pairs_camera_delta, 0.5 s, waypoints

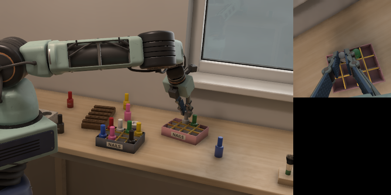R 153 52 1491, 25 66 71, 83 24 -51, 15. Camera 637, 4 -94 -34

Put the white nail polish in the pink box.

position x=+0 y=+8 z=+3 rotation rx=+0.3 ry=+0.0 rz=-0.3 grip=+10
